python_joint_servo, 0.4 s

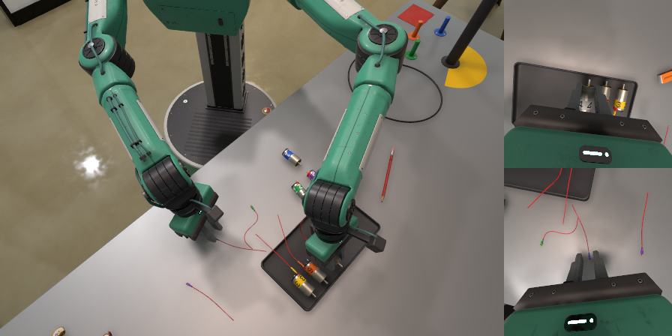R joints 84 -15 -75 28 86 -74 -36, 768 176 50, 10 36 -93, 97 -25 0, 20. L joints 96 39 -105 58 -98 77 -107, 791 455 52, 18 25 -95, 80 -60 0, 24. Torso joints 509. Camera 1028 307 814, -50 -8 -86, -15 99 0
right.servo_j([1.472, -0.255, -1.315, 0.481, 1.496, -1.289, -0.626])
right.gripper.move(0.020)
left.servo_j([1.669, 0.688, -1.825, 1.006, -1.711, 1.351, -1.859])
left.gripper.move(0.024)
torso.move(0.509)

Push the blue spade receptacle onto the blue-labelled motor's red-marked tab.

right.servo_j([1.467, -0.260, -1.316, 0.472, 1.491, -1.281, -0.633])
left.servo_j([1.666, 0.686, -1.827, 1.005, -1.713, 1.351, -1.859])
left.gripper.move(0.000)
